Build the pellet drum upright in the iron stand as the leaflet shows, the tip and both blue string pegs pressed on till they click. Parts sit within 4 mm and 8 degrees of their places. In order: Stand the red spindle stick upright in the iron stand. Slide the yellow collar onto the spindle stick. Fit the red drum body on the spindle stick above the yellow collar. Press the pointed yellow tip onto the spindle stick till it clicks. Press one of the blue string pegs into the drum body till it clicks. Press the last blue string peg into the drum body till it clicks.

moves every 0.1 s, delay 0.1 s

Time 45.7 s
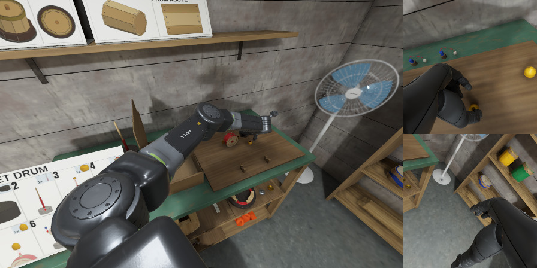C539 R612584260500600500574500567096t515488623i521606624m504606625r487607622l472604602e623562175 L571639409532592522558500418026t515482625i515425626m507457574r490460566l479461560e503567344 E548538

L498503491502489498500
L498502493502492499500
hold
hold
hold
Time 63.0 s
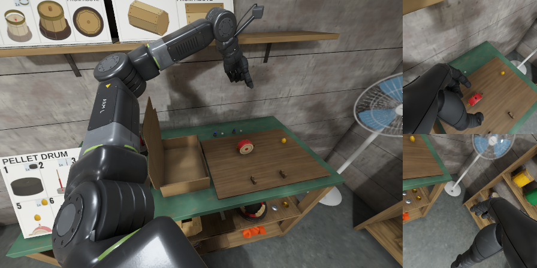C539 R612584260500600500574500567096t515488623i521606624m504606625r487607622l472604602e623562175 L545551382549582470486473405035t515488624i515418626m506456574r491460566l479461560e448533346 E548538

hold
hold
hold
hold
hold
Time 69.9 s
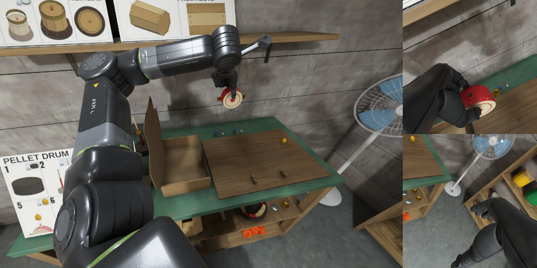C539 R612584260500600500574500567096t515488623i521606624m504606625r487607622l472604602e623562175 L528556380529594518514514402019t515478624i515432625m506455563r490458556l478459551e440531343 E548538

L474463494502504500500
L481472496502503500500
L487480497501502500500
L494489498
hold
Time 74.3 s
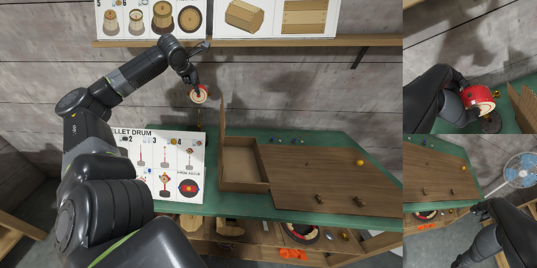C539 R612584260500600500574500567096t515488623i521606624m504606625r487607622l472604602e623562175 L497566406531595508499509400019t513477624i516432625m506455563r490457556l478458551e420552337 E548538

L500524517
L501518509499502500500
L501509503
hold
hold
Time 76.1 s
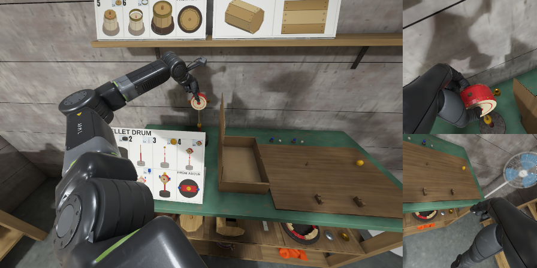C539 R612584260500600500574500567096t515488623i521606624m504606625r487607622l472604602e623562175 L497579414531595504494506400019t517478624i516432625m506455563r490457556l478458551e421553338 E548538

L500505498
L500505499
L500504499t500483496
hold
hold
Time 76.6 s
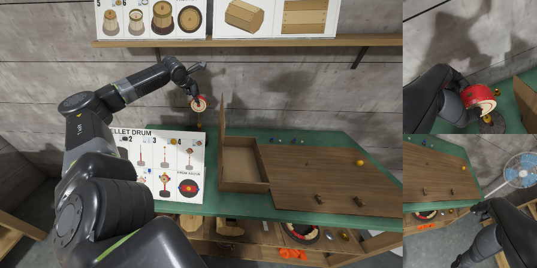C539 R612584260500600500574500567096t515488623i521606624m504606625r487607622l472604602e623562175 L496582414531595504494507400019t517478624i516432625m506455563r490457556l478458551e420554337 E548538

hold
L501504499
L501510499501501500500
L500516499501504500500
L500517500500508500500
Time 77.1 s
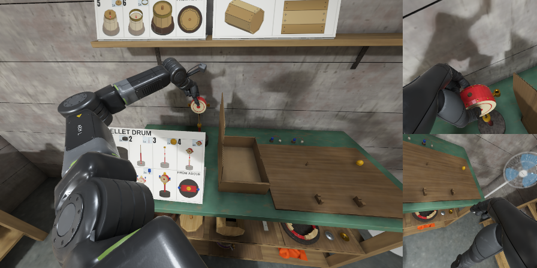C539 R612584260500600500574500567096t515488623i521606624m504606625r487607622l472604602e623562175 L497584414531595505494507400019t515477624i516432625m506455563r490457556l478458551e420554337 E548538

L501518500500514500500
L501517500500518500500
L500516500500520500500
L500514500500520500500
L501514500501521500500
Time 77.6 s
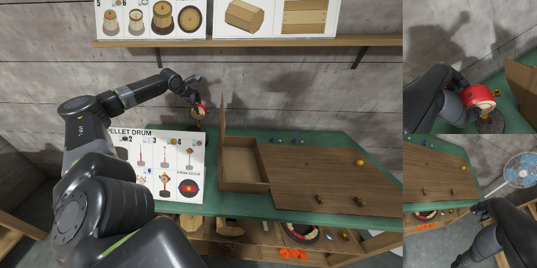C539 R612584260500600500574500567096t515488623i521606624m504606625r487607622l472604602e623562175 L497593414531595497470507405019t515477624i516432625m506455563r490457556l478458551e419556337 E548538

L502512500501521499500
L502511500500521500500
L501509500500521500500
L501507500500521500500
L501505500500520500500e519493510
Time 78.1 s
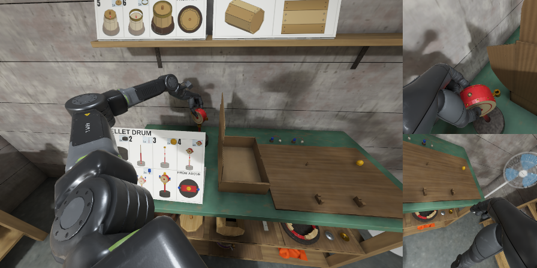C539 R612584260500600500574500567096t515488623i521606624m504606625r487607622l472604602e623562175 L497600414528595486439507421019t515477624i516432625m506455563r490457556l478458551e423555339 E548538

L502503500500519500500e519493510
L501502500501517500500
L501502499501513500500
L501500499500508500500t502482496
L501498498500504500500
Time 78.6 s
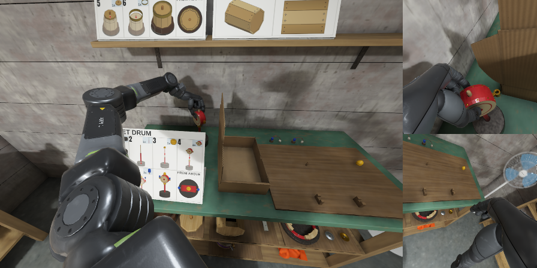C539 R612584260500600500574500567096t515488623i521606624m504606625r487607622l472604602e623562174 L497603415523595479418507443019t515477624i516432625m506455563r490457556l478458551e431553344 E548538

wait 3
L500499499
hold
Lt501491498i501508498
Lt499500500i500501500
L500492499t500501500i500499500
L500480499t500502500i500499500
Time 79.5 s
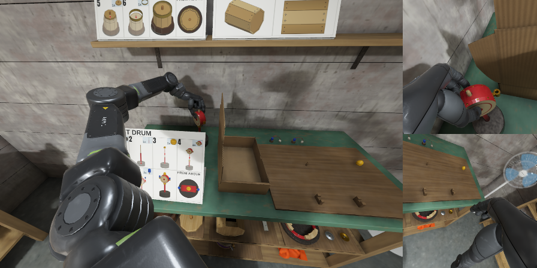C539 R612584260500600500574500567096t515488623i521606624m504606625r487607622l472604602e623562175 L497603414522595478416507446020t516478624i516431626m506455563r490457556l478458551e433553344 E548538

L500468493502498498500t500502500i500498500
L498462482504495495500t500502500i500497500
L499461471506491494500t500508500i500491500m500501504r500502503l501502502
L503463462506487496500t500506500i500491500m500501506r500501503l500501503
L510462460505485500500r500502507l501502506
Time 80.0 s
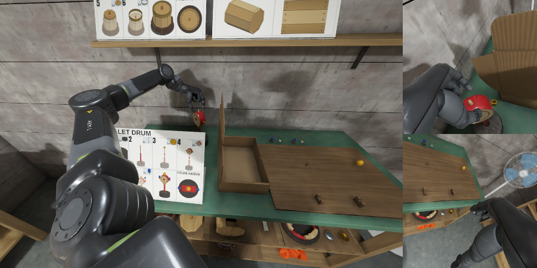C539 R612584260500600500574500567096t515488623i521606624m504606625r487607622l472604602e623562174 L497589409528595484421513441026t515482624i515426626m506455563r490457557l478458551e422554339 E548538

L516458462504483505500m500500506l500501503
L520454466502483508500m500500506r500500504
L522453469501483510500r500500502l500500502
L522453471500483511500r500500502
L523453472499483512500e530461516
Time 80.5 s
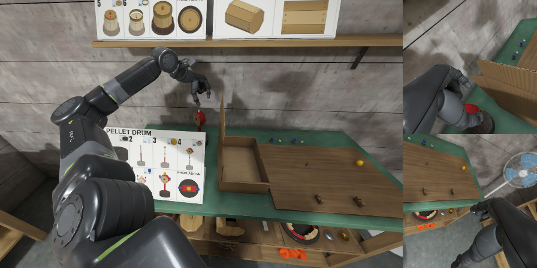C539 R612584260500600500574500567096t515488623i521606624m504606625r487607622l472604602e623563175 L504569392523597498439513422033t515486624i515420626m506456573r490459564l478460556e417555335 E548538

L522455473499484512500l501500502
L520457475499485511500r500501501
L516466479499488509500
L512475484499491507500
L507484490499495504500
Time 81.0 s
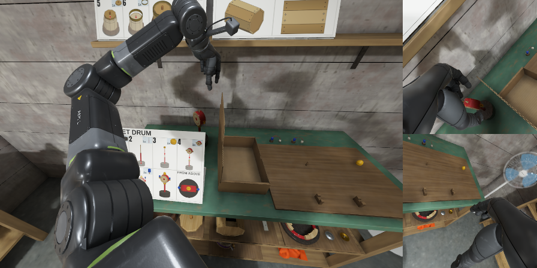C539 R612584260500600500574500567096t515488623i521606624m504606625r487607622l472604602e623562175 L513548380506600501460503408033t515487624i515420626m506456574r490460566l479460559e432537341 E548538

Ll500501500
hold
hold
L500499499
hold
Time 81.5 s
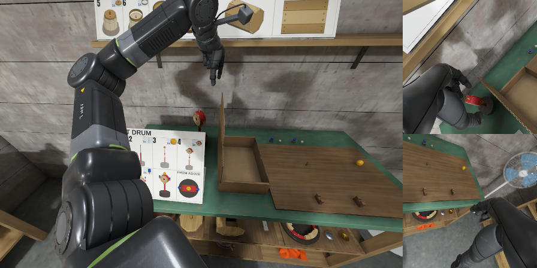C539 R612584260500600500574500567096t515488623i521606624m504606625r487607622l472604602e623562175 L514544378502600500464501407033t515487624i515420626m506456574r490460566l478461559e436532342 E548538

B506496493
B515488481
B526479468
B535472458
B542466449
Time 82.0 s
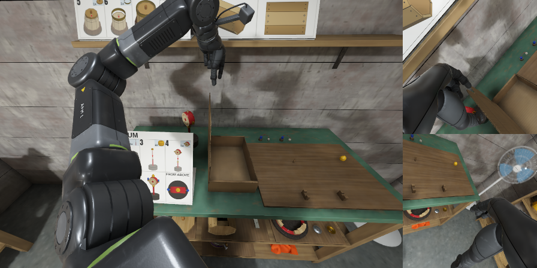C539 R614583260501600500574500567096t515488623i521606624m504606625r487607622l472604602e624563176 L516544378503600500464501407033t515487624i515420626m506456574r490460566l478461559e435532340 E548538

B546461443
B548460440
B548460440
B544463445
B539467451
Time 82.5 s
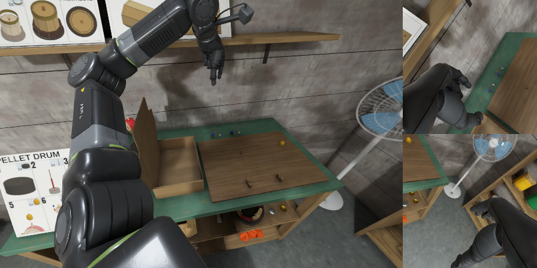C539 R612584260500600500574500567096t515488623i521606624m504606625r487607622l472604602e620562176 L515544378502600500464501407033t515487624i515420626m506456574r490460566l478461559e430532339 E548538

B531475461
B522483473
B511491486
hold
hold
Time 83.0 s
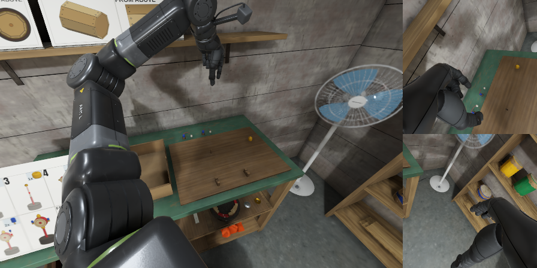C539 R611584260499600500574500567096t515488623i521606624m504606625r487607622l472604602e621562175 L513544377501600500464501407033t515487624i515420626m506456574r490460566l478461559e433532341 E548538

L498500500500500500500
L503500501
hold
hold
hold
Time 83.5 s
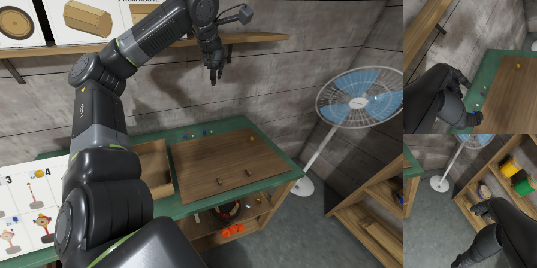C539 R612584260500600500574500567096t515488623i521606624m504606625r487607622l472604602e623562175 L515544378502600500464500407033t515487624i515420626m506456574r490460566l478461559e436532342 E548538

hold
L500500499i500501500
L507509503500499499500t500499500
L515519508t500494499i500506499r500499499
L525532513500498498500t500498500i500502500r500499500
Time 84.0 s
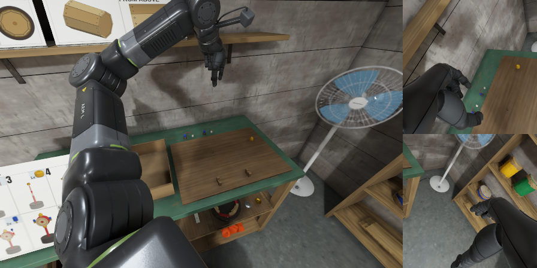C539 R612584260500600500574500567096t515488623i521606624m504606625r487607622l472604602e623562175 L516546379502600500465501406033t515486624i515421626m506456574r490460566l478461559e437532342 E548538

L531540516499497497500t500497500i500503500
L534545518499496497500t500491499i500509499m500500498r500500499l501499499
L535546519500496497500t500499500i500502500m500500501r500501500l501500500e521504508
L535546518500496496500i500499500m500500501
L535546518500496496500r500500501l500500501
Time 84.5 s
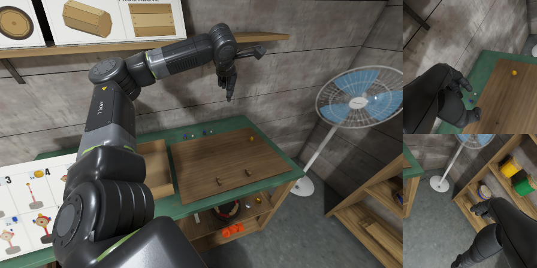C539 R612584260500600500574500567096t515488623i521606624m504606625r487607622l472604602e623562175 L532567387506600499470501405022t515479624i515428625m506456573r490460565l479461559e444535346 E548538

L534545518500496496500
L533546518500496496500
L533546519500495495500e532510507
L533546519500494494500
L533546520500494493500
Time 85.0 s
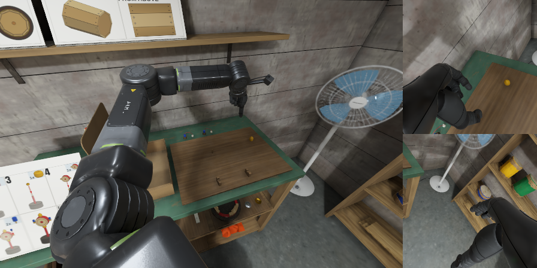C539 R612584260500600500574500567096t515488623i521606624m504606625r487607622l472604602e623562175 L549591397513599498477501403027t515482624i515425625m506456574r490460566l479461560e459540350 E548538

L531547520500493493500
L530547520500492492500
L530547520500492491500e538525500
L529548520500491491500
L528548519501491491500
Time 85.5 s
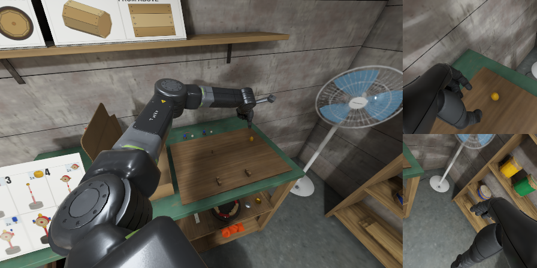C539 R612584260500600500574500567096t515488623i521606624m504606625r487607622l472604602e623562175 L565615407525597499489502401027t515482624i515425625m506456574r490460566l479461560e477551352 E548538

L523547516501493492500
L517543512501495494500
L509534507500497496500
L504523503500498498500
L501511501
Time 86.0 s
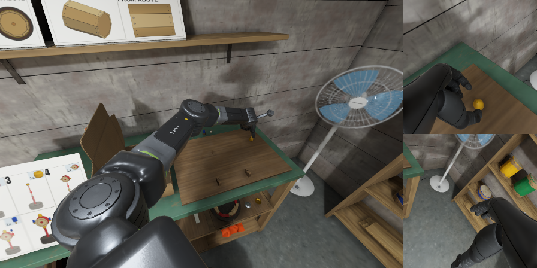C539 R612584260500600500574500567096t515488623i521606624m504606625r487607622l472604602e622562175 L574636414534594501498502400027t515482624i515425625m506456574r490460566l479461560e492566348 E548538

hold
L499499499
hold
hold
L500506500t500495500i500505500
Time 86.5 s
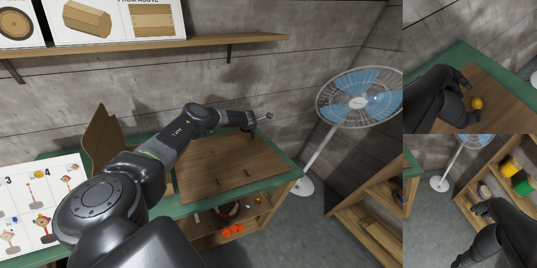C539 R612584260500600500574500567096t515488623i521606624m504606625r487607622l472604602e623562175 L574638414534594502499502400027t515482624i515425625m506456574r490460566l479461560e494569347 E548538

L500513500
L500516500t500495500
L500512500t500496500i500505500
L500506500t500497500
Lt500497500i500505500
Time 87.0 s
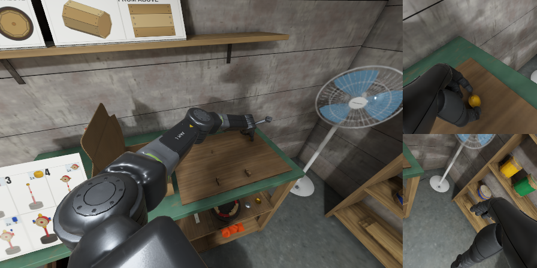C539 R612584260500600500574500567096t515488623i521606624m504606625r487607622l472604602e623562175 L574644414534594502499502400019t515477624i516430625m506456574r490460566l479461560e496572346 E548538

Lt500497500i500505500
Lt500497500i500505500
Lt500496500i500505500
Lt500496500i500505500
Lt499500500i500501500
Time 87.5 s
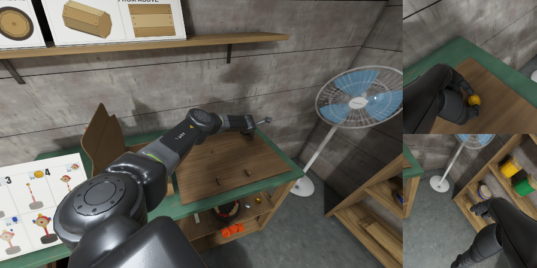C539 R612584260500600500574500567096t515488623i521606624m504606625r487607622l472604602e623562175 L574645414534594502499502400011t515473624i516437626m506456574r490460566l479461560e497573346 E548538

Lt500496499i501505498m500500499r500500499l500500499
L499499499t500494498i501507497m500500497r500500497l501500497
Lt501493498e502497500
Lt501492498i501507498m500500497r500500497
Lm500500497r500500497l500500497
